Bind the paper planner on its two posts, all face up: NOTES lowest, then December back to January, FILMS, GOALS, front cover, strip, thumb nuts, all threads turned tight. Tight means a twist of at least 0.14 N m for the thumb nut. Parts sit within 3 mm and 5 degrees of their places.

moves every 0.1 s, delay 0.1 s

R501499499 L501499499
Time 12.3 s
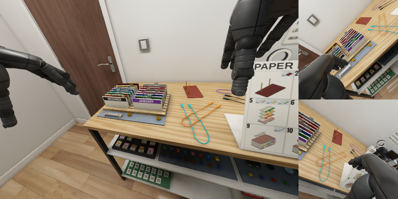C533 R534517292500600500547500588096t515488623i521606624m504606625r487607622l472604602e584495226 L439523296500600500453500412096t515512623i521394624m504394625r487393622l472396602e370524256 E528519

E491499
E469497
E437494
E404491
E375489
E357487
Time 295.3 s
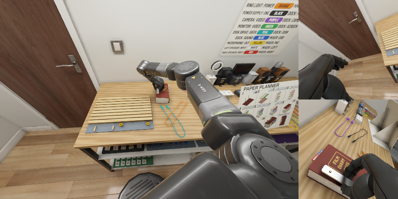C546 R520624402501600509600500493014t515532624i524561625m507561625r490543556l478542551e541555340 L391525247500600500548500412096t515512623i521394624m504394625r487393622l472396602e394514156 E470544

Rt500504499i500498499m500498499
Rt500499500i500501500m500501500
Rt500498500i500501500m500502500
Rt500498500i500502500m500502500
Rt500498500i500503500m500503500
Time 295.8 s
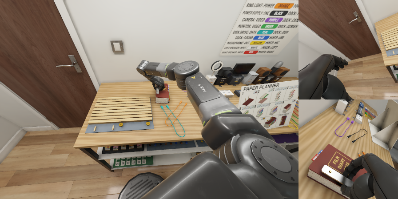C546 R520624402501600509600500493017t515530624i524562625m507563625r490543556l478542551e541555340 L391525247500600500548500412096t515512623i521394624m504394625r487393622l472396602e394514156 E470544

Rt500495500i500506500m500506500r500499501l500499501
Rt500493500i500508500m500508500r500497503l500499504
Rr500498506l500499503
Rt500496500r500499504l501498506
Rr500500503l500500503
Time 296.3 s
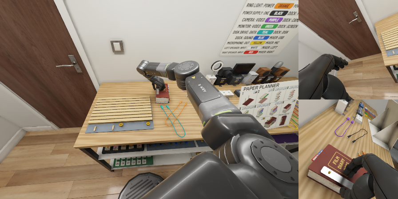C546 R520624402501600509600500493033t515523624i524571625m507571625r490540560l478540554e541555340 L391525247500600500548500412096t515512623i521394624m504394625r487393622l472396602e394514156 E470544

Rr500500502l500500503
Rr500500502l500500502
Rr500500502l501499502
R500498500r500500502l501500501
R500490500r500500502l501500501
R499480498r500500502
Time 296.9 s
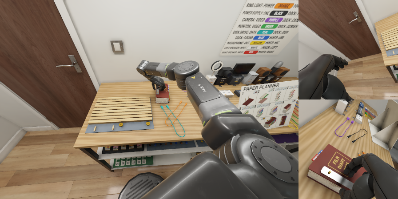C546 R520623402501600509600499493034t515522624i524571625m507571625r490540564l479539559e541555340 L391525247500600500548500412096t515512623i521394624m504394625r487393622l472396602e394514156 E470544

R495472491
R490471483
R484473474e507480500
R481477469e503477499
R484483473499500500500e499480499
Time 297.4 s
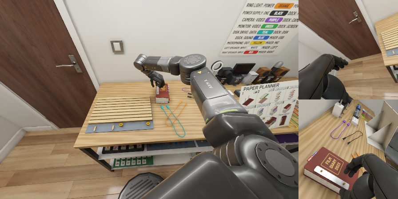C546 R515610394501600510600500493034t515522624i524571625m507571625r490540566l479539560e545545340 L391525247500600500548500412096t515512623i521394624m504394625r487393622l472396602e394514156 E470544

R489489481
R494495490
hold
hold
hold
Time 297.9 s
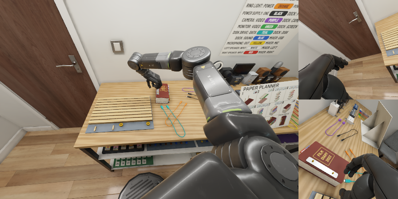C546 R510607388501600509600500493034t515522624i524571625m507571625r490540566l479539560e545542340 L391525247500600500548500412096t515512623i521394624m504394625r487393622l472396602e394514157 E470544

hold
R501497500 L501497499
R501489500e502497499 L501490499e499492500
R501481500e502492499 L501481499e499483499
R501477500e501487498 L501476500e500476499
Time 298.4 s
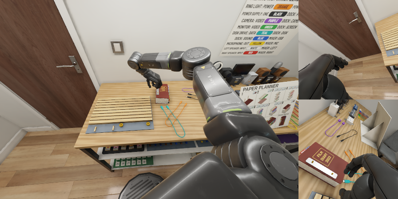C545 R510606389501600509600500493034t515522624i524571625m507571625r490540566l479539560e545544341 L391524247500600500548500412096t515512623i521394624m504394625r487393622l472396602e394514157 E470544

R501481500e500488498 L501480501e500478499
R500487501e500493499 L500486501e499485500
L500495501
R500500500
hold
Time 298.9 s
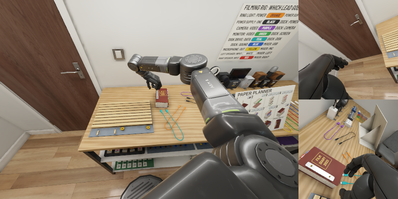C545 R509607390501600509600500493034t515522624i524571625m507571625r490540566l479539560e544547341 L390526249500600500548500412096t515512623i521394624m504394625r487393622l472396602e393514158 E470544

hold
hold
hold
B500500504
B499499514
B498498526
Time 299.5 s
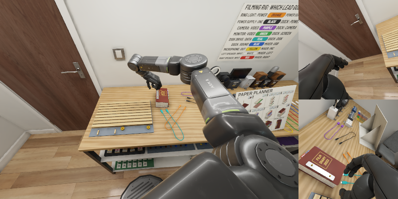C545 R509607390501600509600500493034t515522624i524571625m507571625r490540566l479539560e544547341 L390526249500600500548500412096t515512623i521394624m504394625r487393622l472396602e393514158 E470544

B496497538
L502498499 B495496548
B495495558
B495494566
B494494572
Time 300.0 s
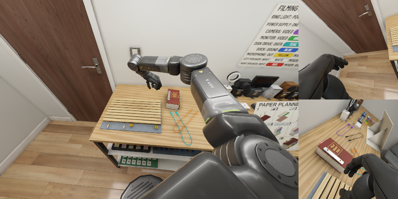C545 R509607390501600509600500493034t515522624i524571625m507571625r490540566l479539560e544547342 L390525249500600500548500412096t515512623i521394624m504394625r487393622l472396602e393514159 E470544

B493493577
B493493580
B493493582
B493493580
B493493577
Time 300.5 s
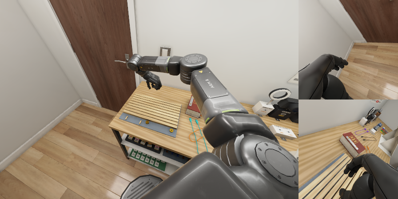C545 R509607390501600509600499493034t515522624i524571625m507571625r490540566l479539560e544547342 L390525249500600500548500412096t515512623i521394624m504394625r487393622l472396602e393514159 E470544

B494494573
B495495567
B495495557
B496496548
B497497538
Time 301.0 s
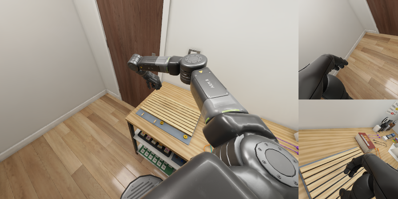C545 R509607390501600509600499493034t515522624i524571625m507571625r490540566l479539560e544547342 L390525249500600500548500412096t515512623i521394624m504394625r487393622l472396602e393514159 E470544

B498498527
B498499515
hold
hold
hold
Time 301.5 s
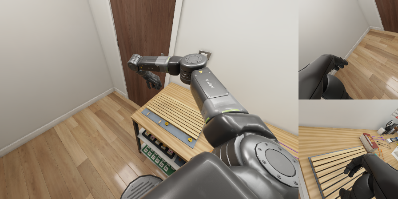C545 R509607390501600509600499493034t515522624i524571625m507571625r490540566l479539560e544547342 L390525249500600500548500412096t515512623i521394624m504394625r487393622l472396602e393514159 E470544

hold
hold
hold
E493500
E470500
E436500
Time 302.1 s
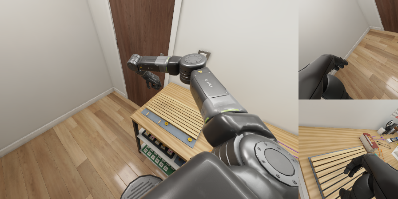C545 R504607390501600509600500496034t515522624i524571625m507571625r490540566l479539560e541547343 L390525245500600500550500414096t515512623i521394624m504394625r487393622l472396602e395514155 E469544

E402500
E377500
E369499
E378499
E403499
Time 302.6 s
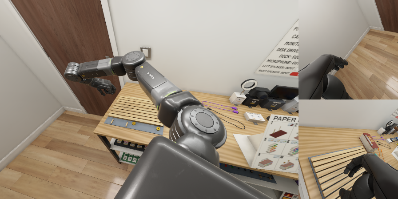C544 R414607366496600508585500552034t515522624i524571625m507571625r490540566l479539560e471547347 L399526183500600500590500456096t515512623i521394624m504394625r487393622l472396602e453514110 E435544

E440500
hold
hold
hold
hold
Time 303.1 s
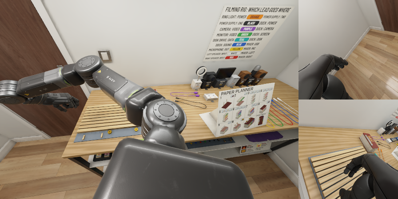C544 R387607346494600507573500569034t515522624i524571625m507571625r490540566l479539560e447547339 L410526163500600500597500475096t515512623i521394624m504394625r487393622l472396602e479514104 E423544

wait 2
R509499498500504500500e504496504
R519499495499509500500e507491508
R534499492498516500500e515484513
R546499489497521499500e521478517
R557500487497526498500e528478521
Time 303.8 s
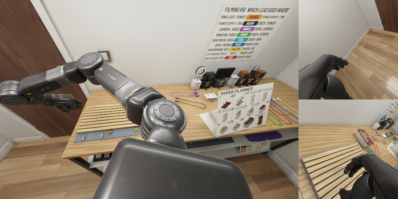C544 R397607343495600506583501557034t515522624i524571625m507571625r490540566l479539560e452541344 L410526163500600500597500475096t515512623i521394624m504394625r487393622l472396602e479514104 E423544

R562499485496529498500e533486525
R560507485496528498500e534499526
R553515487497525498500
R540523490497519499500
R527530493498514499500
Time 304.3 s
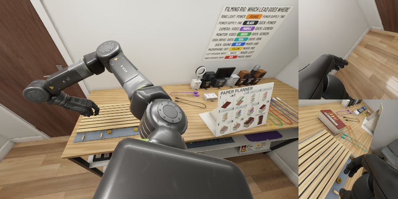C544 R424611335498600503599501515034t515522624i524571625m507571625r490540566l479539560e468540355 L410525163500600500597500475096t515512623i521394624m504394625r487393622l472396602e478514104 E423544

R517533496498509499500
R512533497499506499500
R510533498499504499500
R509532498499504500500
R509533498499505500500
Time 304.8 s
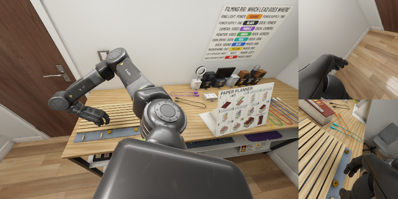C544 R433628333500600501600500501034t515522624i524571625m507571625r490540566l479539560e470548357 L410525163500600500597500475096t515512623i521394624m504394625r487393622l472396602e478514104 E423544

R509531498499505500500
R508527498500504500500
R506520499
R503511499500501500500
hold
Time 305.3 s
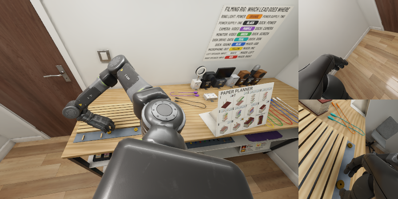C544 R436641332500600500600500495034t515522624i524571625m507571625r490540566l479539560e469554357 L410525163500600500597500475096t515512623i521394624m504394625r487393622l472396602e478514104 E423544

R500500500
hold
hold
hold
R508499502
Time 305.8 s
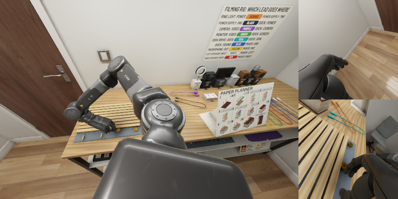C544 R437642332500600500600500495034t515522624i524571625m507571625r490540566l479539560e469554357 L410525163500600500597500475096t515512623i521394624m504394625r487393622l472396602e478514104 E423544

R516499503
R525500505
R528500505
R526500505
R518499503
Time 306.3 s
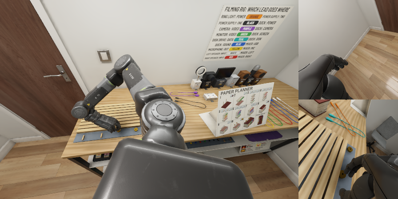C544 R447642333500600500600500495034t515522624i524571625m507571625r490540566l479539560e479554361 L410525163500600500597500475096t515512623i521394624m504394625r487393622l472396602e478514104 E423544

R509500502
R503500501
hold
hold
hold
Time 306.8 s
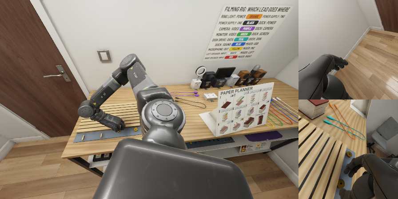C544 R451642334500600500600500495034t515522624i524571625m507571625r490540566l479539560e482554362 L410525163500600500597500475096t515512623i521394624m504394625r487393622l472396602e478514104 E423544

hold
hold
R499499499
hold
hold
R499500500
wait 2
R500506501
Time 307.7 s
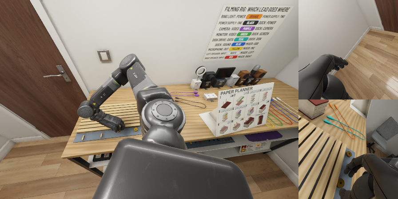C544 R450642334500600500600500495034t515522624i524571625m507571625r490540566l479539560e481554362 L410525163500600500597500475096t515512623i521394624m504394625r487393622l472396602e478514104 E423544

R500512501
R500514501
R500512500
R500510500
R499508500
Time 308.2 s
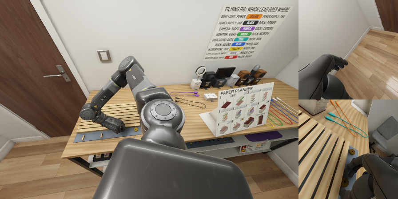C544 R451648334500600500600500495034t515522624i524571625m507571625r490540566l479539560e479557361 L410525163500600500597500475096t515512623i521394624m504394625r487393622l472396602e478514104 E423544

R499504500
hold
R500501500m499500500
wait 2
Rt500504500i500496500m500495500
hold
Rt500505500i500496500
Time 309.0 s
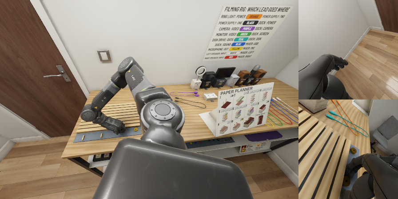C544 R450649334500600500600500495032t515523624i524569625m506570625r490540566l479539560e479557361 L410525163500600500597500475096t515512623i521394624m504394625r487393622l472396602e478514104 E423544

Rt500505500i500496500m500495500
Rt500505500i500496500m500495500
Rt500506500i500496500m500496500
Rt500507499
Rt501519495i499493498m500493497r500500499l500500499
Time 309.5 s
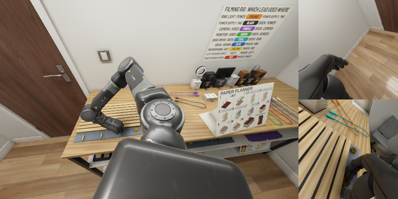C544 R450649334499600500600501495024t515525625i524564625m506563625r490540566l479539560e479557361 L410525163500600500597500475096t515512623i521394624m504394625r487393622l472396602e478514104 E423544

Rt503534487i497486495m499486493r500500497l500500497
Rt503534486i497484494m499485493
Rt502523492i498488496m500489496r500500497l501500497
Rt501517494i499490497m500491497r500500497l501501498
Rt501516495i499492498m500493497l501501498
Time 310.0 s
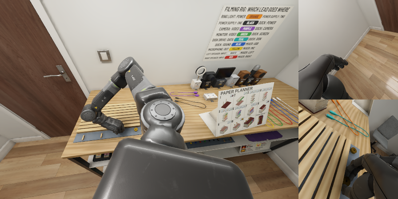C544 R450649334500600500600500495015t516531624i524562625m506561625r491540562l479539556e479557361 L410525163500600500597500475096t515512623i521394624m504394625r487393622l472396602e478514104 E423544

Rt500513496i498493498m500494497r500500497l500500498
R500495500t500511497i498495498m500495498l500500498
R500486500t500508498i499496499m500496499r499500497l500500498
R501474501499499500500l500500498
R503463504500497500500i499494498m500495498r500501498l500501498
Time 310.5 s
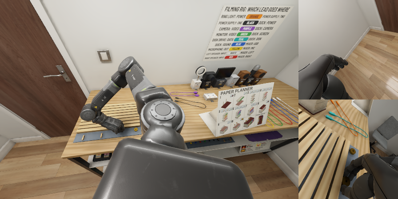C544 R451645334500600500600500495017t515530624i524563625m506561625r490540558l479540553e481555362 L410525163500600500597500475096t515512623i521394624m504394625r487393622l472396602e478514104 E423544

R511463517500490500500i499494498
R520470536500481500500l500501499e537486510
R528479551500474500500t500510497r499502499l500501499
R532484558500470500500
R533487560501470499500
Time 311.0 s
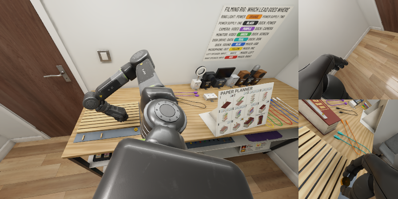C544 R460631349499600499597501524017t515530624i524562625m506561625r490542556l478542551e503551366 L410525163500600500597500475096t515512623i521394624m504394625r487393622l472396602e478514104 E423544

R532488560501470499500t500512497i499494498m500495498r500501499
R531489558501470500500
R530490556501471500500m500494498
R528491553502472500500t501513496
R526494549502475499500t501512497
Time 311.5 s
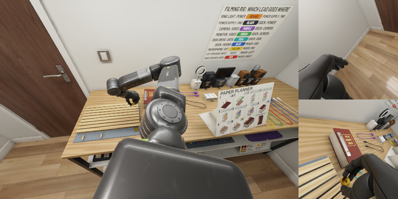C544 R476625378499600498573502568016t515530624i524562625m506561625r490543556l478542551e536558361 L410525163500600500597500475096t515512623i521394624m504394625r487393622l472396602e478514103 E423544

R523498544501477499500
R521500540501479500500
R519501538501480500500t501511497m500495497
R520501537502481500500t501510498i499495499m500495498e526502484
R520501537502481500500t501509498m500496498e524504484
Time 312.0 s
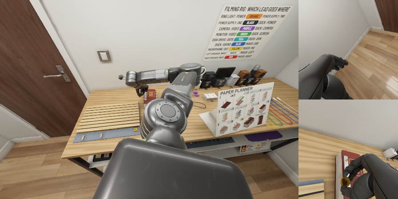C544 R488625399500600499542501591016t515530624i524562625m506561625r490543556l478542551e552559352 L410525163500600500597500475096t515512623i521394624m504394625r487393622l472396602e478514103 E423544

R520501537501481501500t500510497e521503485
R516501532501483501500t500509497e515500489
R513501525501487500500t500507498i499497499m500497499e511499492
R507500515501492500500i499496499
Rt501509498i499495498m500496498
